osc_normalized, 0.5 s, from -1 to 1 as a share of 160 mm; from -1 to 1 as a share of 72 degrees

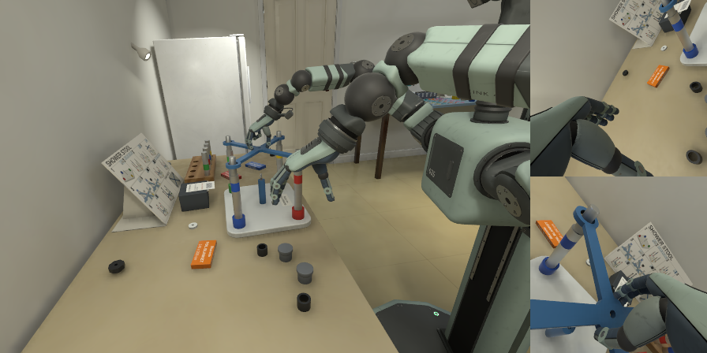R 638 -213 252, 0 -1 -100, 96 29 0, 40, tips 12 13 104, 19 65 105, 6 66 105, -9 36 46. L 473 235 294, 0 0 -100, -100 0 0, 81, tips 13 10 103, 18 -89 104, 3 -89 105, -11 -90 102. Base. Camera 467 666 521, 16 -90 -40, -99 -15 -5

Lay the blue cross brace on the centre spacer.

[-0.001, -0.002, -0.090, 0.000, 0.000, 0.000, 0.38, 0.000, 0.000, 0.000, 0.000, 0.000, 0.000, 0.000, 0.000, 0.000, 0.000, 0.000, 0.000, 0.000, 0.000, 0.000, 0.000, 0.000, 0.000, -1.00, 0.000, 0.000, 0.000, 0.000, 0.000, 0.000, 0.000, 0.000, 0.000, 0.000, 0.000, 0.000, 0.000, 0.000, 0.000]
